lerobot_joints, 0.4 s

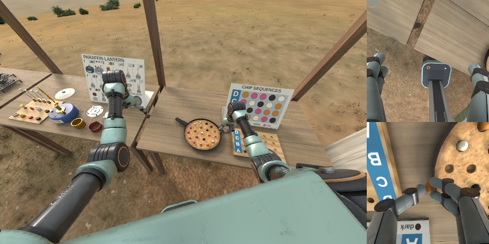R joints 18 23 77 22 -95 -71, 508 -403 83, 0 0 -100, 41 91 0, 5, tips 0 -12 145, 12 11 146, -12 10 146. L joints 48 -10 65 -8 -114 95, 628 151 267, 0 0 -100, 0 -100 0, 126, tips 0 75 145, 12 -74 147, -12 -74 147. Torso joints 859. Base. Camera 128 -18 793, 59 -14 -79, -23 -97 0
{"right_j1.pos": 17.9, "right_j2.pos": 22.9, "right_j3.pos": 76.5, "right_j4.pos": 21.9, "right_j5.pos": -95.1, "right_j6.pos": -71.2, "right_grip.pos": 4, "right_thumb_x.pos": 0.0, "right_thumb_y.pos": -11.7, "right_thumb_z.pos": 144.6, "right_index_x.pos": 11.5, "right_index_y.pos": 10.8, "right_index_z.pos": 146.2, "right_middle_x.pos": -11.5, "right_middle_y.pos": 10.4, "right_middle_z.pos": 146.0, "left_j1.pos": 48.5, "left_j2.pos": -10.4, "left_j3.pos": 65.3, "left_j4.pos": -7.5, "left_j5.pos": -114.0, "left_j6.pos": 94.8, "left_grip.pos": 100, "left_thumb_x.pos": 0.0, "left_thumb_y.pos": 75.1, "left_thumb_z.pos": 145.4, "left_index_x.pos": 11.5, "left_index_y.pos": -74.1, "left_index_z.pos": 146.5, "left_middle_x.pos": -11.5, "left_middle_y.pos": -74.1, "left_middle_z.pos": 146.5, "t1.pos": 859.3, "forward.pos": 0.0, "left.pos": 0.0, "turn_left.pos": 0.0}

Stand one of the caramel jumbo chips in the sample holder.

{"right_j1.pos": 20.6, "right_j2.pos": 32.2, "right_j3.pos": 66.1, "right_j4.pos": 30.0, "right_j5.pos": -89.9, "right_j6.pos": -78.4, "right_grip.pos": 0, "right_thumb_x.pos": 0.0, "right_thumb_y.pos": -3.9, "right_thumb_z.pos": 141.3, "right_index_x.pos": 11.5, "right_index_y.pos": 5.4, "right_index_z.pos": 143.9, "right_middle_x.pos": -11.5, "right_middle_y.pos": 4.5, "right_middle_z.pos": 143.9, "left_j1.pos": 48.5, "left_j2.pos": -10.4, "left_j3.pos": 65.3, "left_j4.pos": -7.5, "left_j5.pos": -114.0, "left_j6.pos": 94.8, "left_grip.pos": 100, "left_thumb_x.pos": 0.0, "left_thumb_y.pos": 75.2, "left_thumb_z.pos": 145.4, "left_index_x.pos": 11.5, "left_index_y.pos": -74.1, "left_index_z.pos": 146.5, "left_middle_x.pos": -11.5, "left_middle_y.pos": -74.1, "left_middle_z.pos": 146.5, "t1.pos": 859.3, "forward.pos": 0.2, "left.pos": 0.1, "turn_left.pos": 0.0}
